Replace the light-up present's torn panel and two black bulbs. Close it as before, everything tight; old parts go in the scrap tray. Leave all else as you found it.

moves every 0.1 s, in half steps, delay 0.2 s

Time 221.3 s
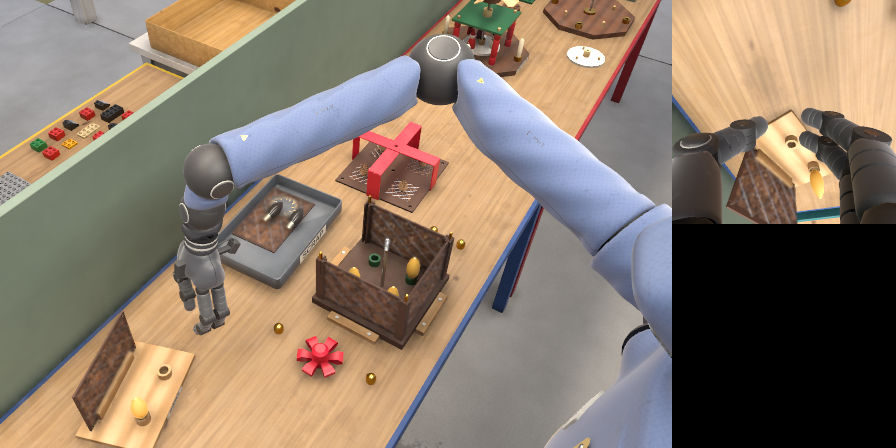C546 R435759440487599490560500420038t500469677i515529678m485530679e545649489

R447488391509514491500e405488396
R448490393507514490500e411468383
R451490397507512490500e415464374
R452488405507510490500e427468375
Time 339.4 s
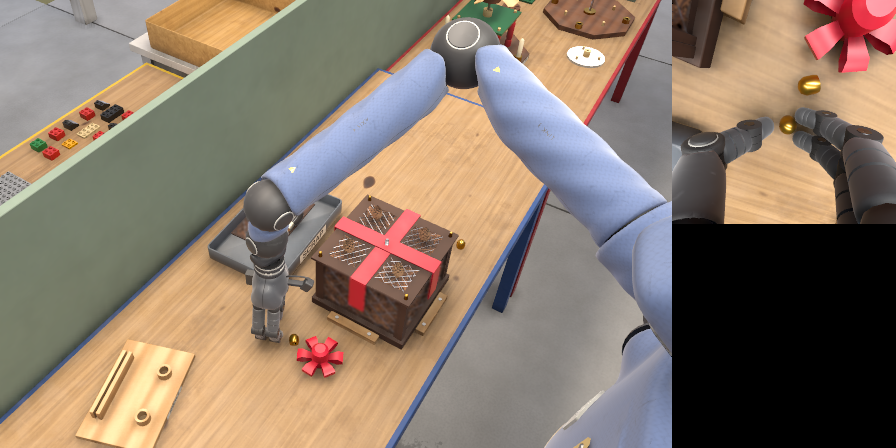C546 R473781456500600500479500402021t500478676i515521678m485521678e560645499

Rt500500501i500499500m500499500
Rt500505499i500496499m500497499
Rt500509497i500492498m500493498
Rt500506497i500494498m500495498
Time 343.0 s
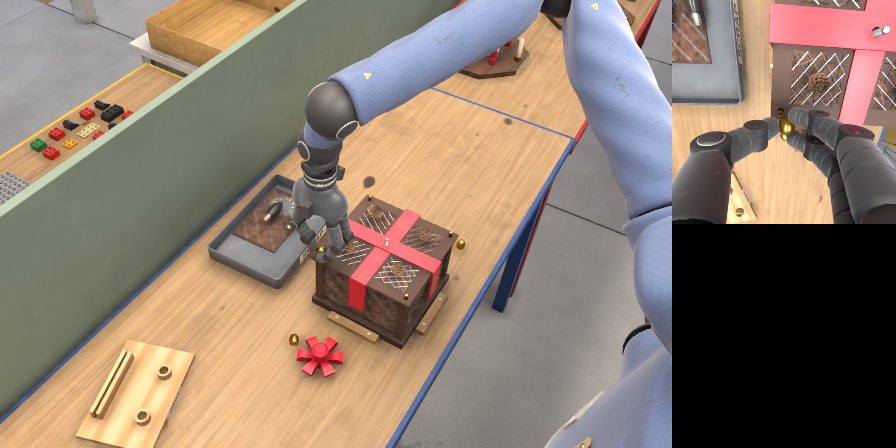C546 R497739472500600500585500447008t500484676i515514678m485514677e595613502

R499500504
R500500507
R500498507
R501498506
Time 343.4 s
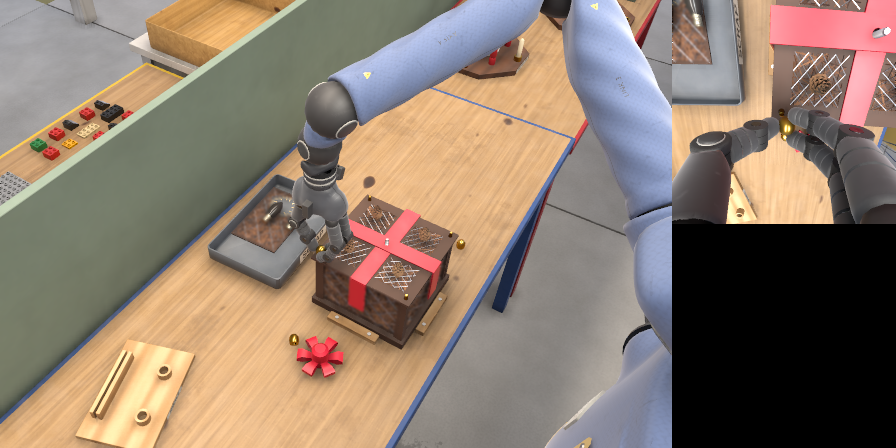C546 R497739473500600500585500447007t500484676i515514678m485514677e595613502

R499500504
R499502504
R499504502
R500506500
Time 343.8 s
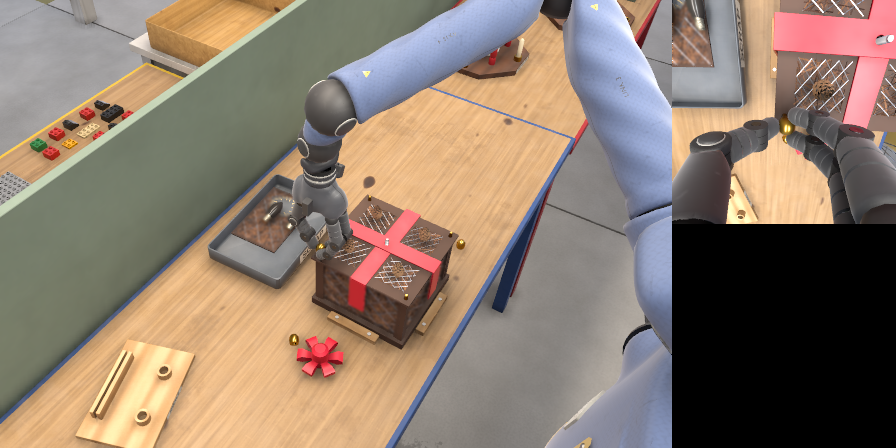C546 R497740475500600500585500447007t500484676i515514678m485514677e595613503

R500506497
R500506497
R500508497
R501506498
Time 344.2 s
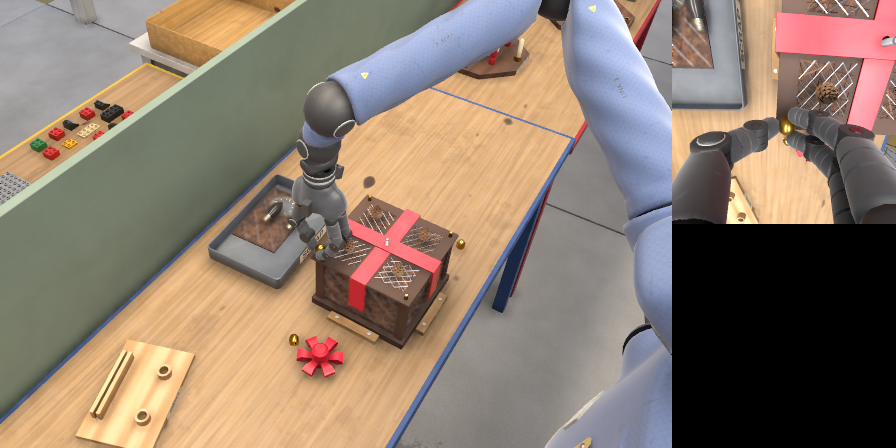C546 R497741476500600500585500447007t500484676i515514678m485514677e595615503

hold
hold
hold
Rt500503499i500497499m500498499
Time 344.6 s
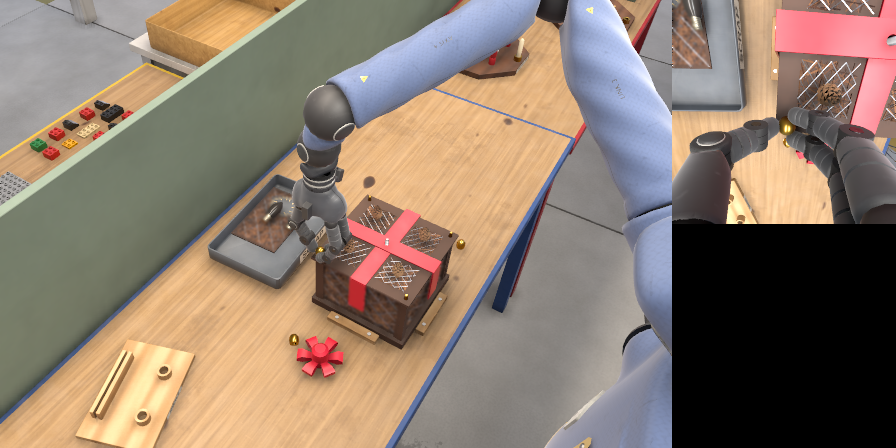C546 R497743476500600500585500447007t500484676i515514678m485514677e595615503

Rt500501500i500499500m500499500
Rt500499500i500502500m500501500
Rt500497500i500503500m500503500
Rt500496500i500504500m500504500
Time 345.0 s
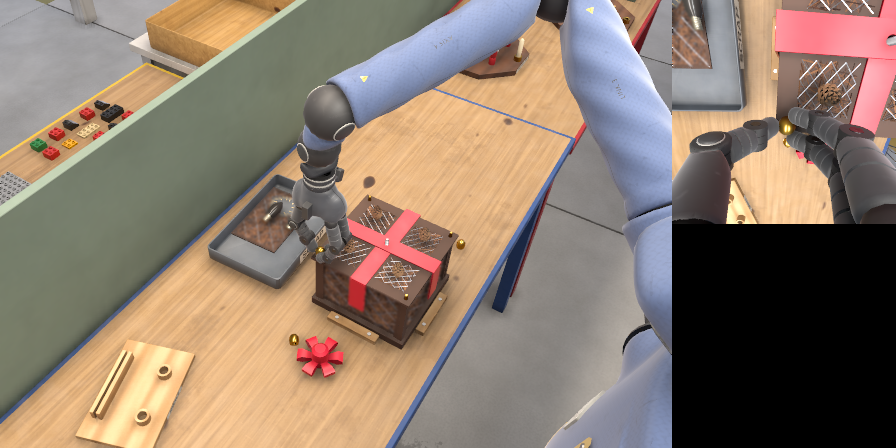C546 R497743476500600500585500447010t500483677i515515678m485515677e595615503

R501494496t500495500i500506500m500506500
R501478496
R503462495
R515464486t500499500m500502501
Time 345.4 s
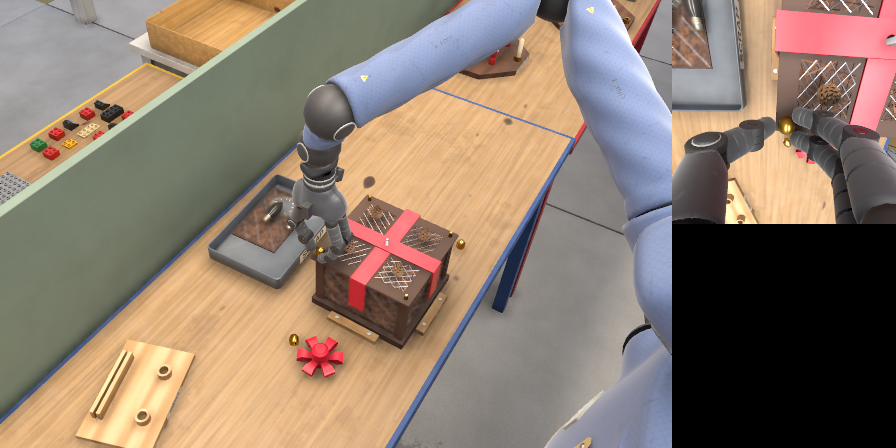C546 R497742476500600500585500447019t500478677i515520678m485519677e595615503

R528478478
R529494479e518496503
R520504485
R510512490
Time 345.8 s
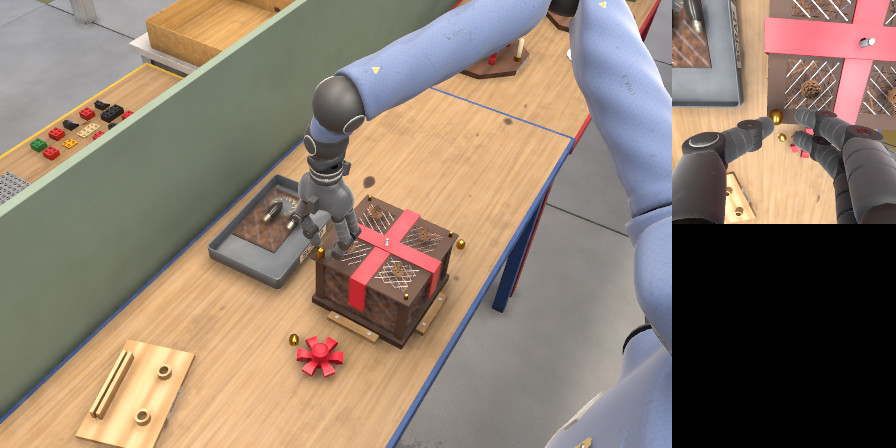C546 R501737473500600500585500447023t500477677i515522678m485522678e599613503

R503514495
R502518497
R502524497
Rt500499501
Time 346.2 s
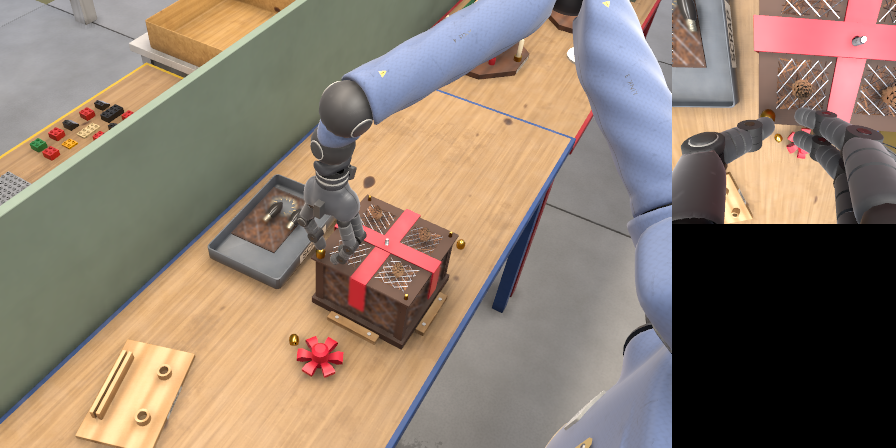C546 R502738472499600501585501447022t500478676i515522678m485522678e600613503

Rt500498502
hold
Rt500497503
R505516496t500493503i500504500m500503500
R505498496t500491503
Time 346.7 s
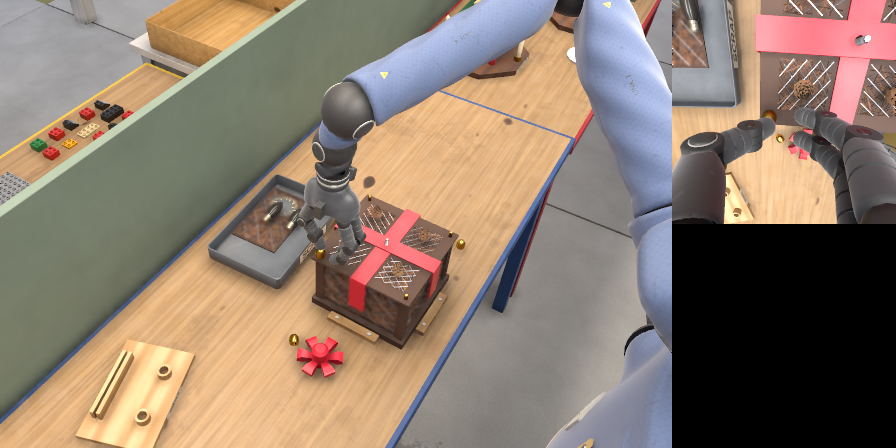C546 R502738472498600501584503447021t500478675i515522678m485522678e600613504

R508474499t500491503
R521450515
R543438533t500501499e560474501
R565460551t500503499e579488509
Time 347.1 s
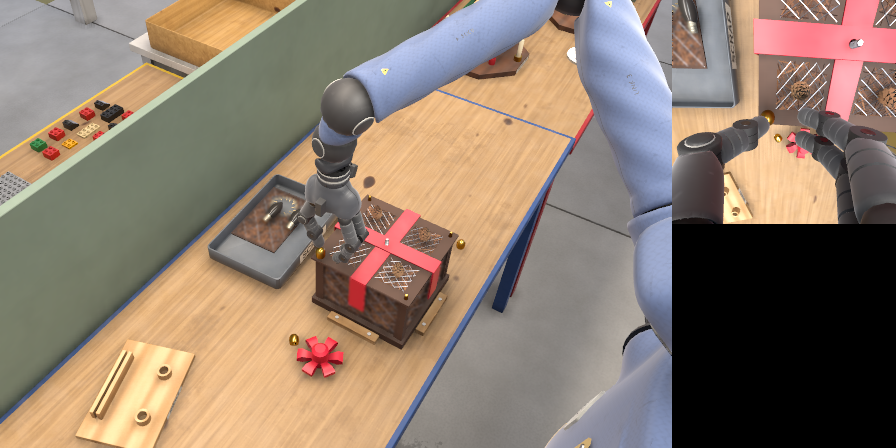C546 R503735473499600500585501447032t500470678i515525678m485525678e601612503

R577486564t500503499e585508518
R581502569e589522523
R580500571e589522519
R580500571e591524517
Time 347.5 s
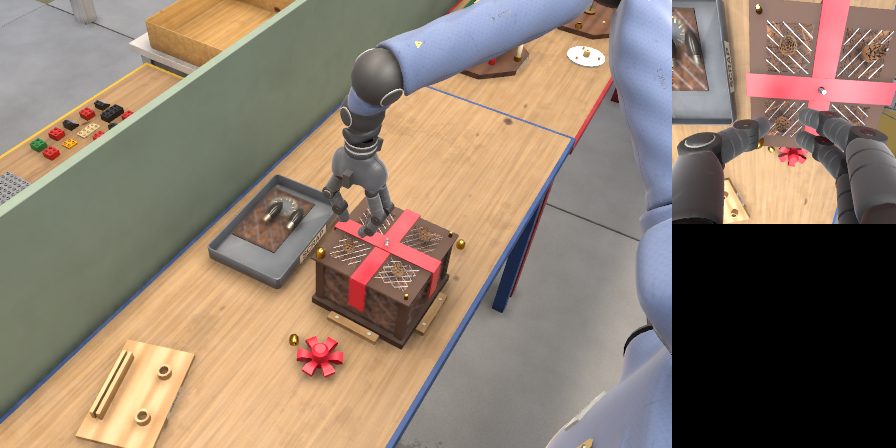C546 R519729487499600500585500447030t500473677i515526678m485525678e622611506

R581500569e588524513
R579500568e588526511
R581502569e585530508
R581502569e581532506
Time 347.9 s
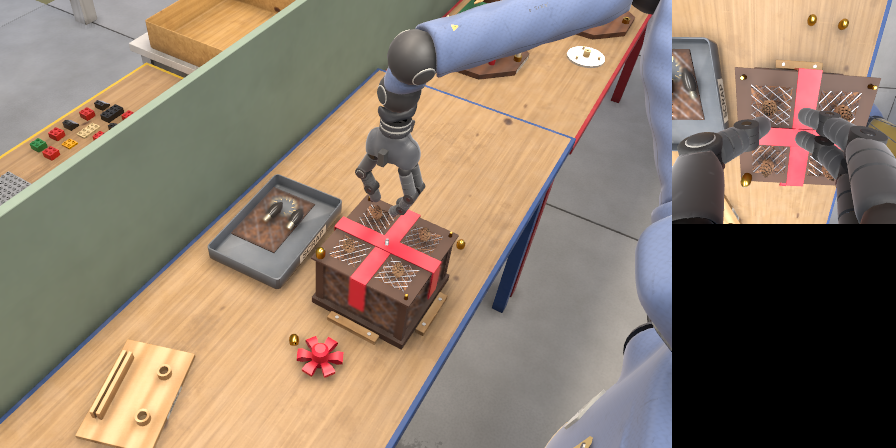C546 R534730501499600499585500447030t500473677i515526678m485525678e637614509

R579508568e577534505
R574528562e569542507
R564550555e555548509
R550572543e538552512
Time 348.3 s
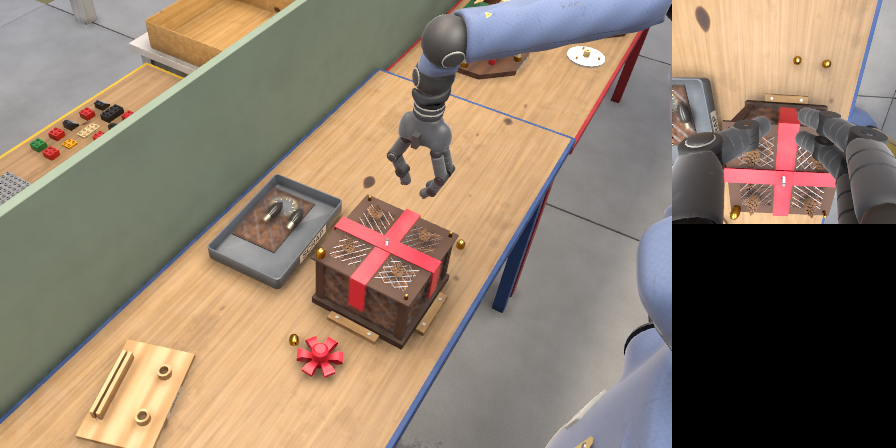C546 R553733517499600499585500447030t500473677i515526678m485525678e659623510

R539588535e524552515
R530596524e513552516
R523600516e506550516
R517600510e498546516
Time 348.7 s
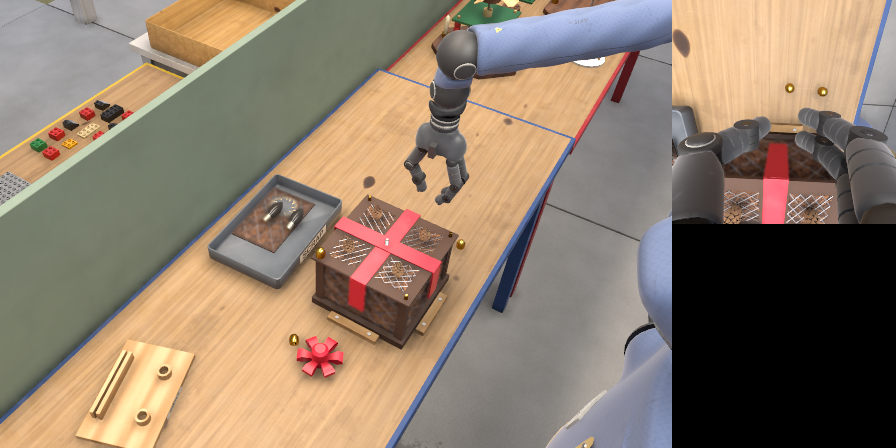C546 R562748525500600499585499447030t500473677i515526678m485525678e665631512

R511592505
R504568501e498546513
R501546498e506550512
R501522496
